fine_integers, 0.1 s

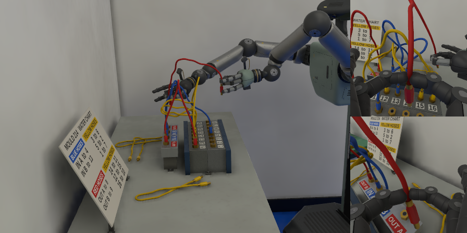R 883 2 235, 75 63 -22, 64 -77 0, 1, tips 0 -11 128, 23 78 146, 0 7 131, -23 77 145. L 662 113 314, 100 0 -10, 0 -100 1, 1, tips 0 11 129, 23 -77 146, 0 -8 131, -23 -77 145. Base. Camera 1072 1871 726, -11 -95 -30, -99 13 -5
88328,156,23533,-20412,-7374,-16239,51,0,-1105,12796,2303,7752,14553,0,716,13076,-2303,7748,14504,66164,11283,31407,23231,14,21047,75,0,1064,12878,2303,-7697,14553,0,-781,13115,-2303,-7702,14501,0,0,0

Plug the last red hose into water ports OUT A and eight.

90200,3022,21308,-20121,-7571,-16199,0,0,572,11624,2303,7746,14557,0,-2035,10732,-2303,7751,14500,67162,11783,29329,23201,-85,21161,0,0,217,12403,2303,-7734,14537,0,632,12240,-2303,-7711,14494,1,4,0
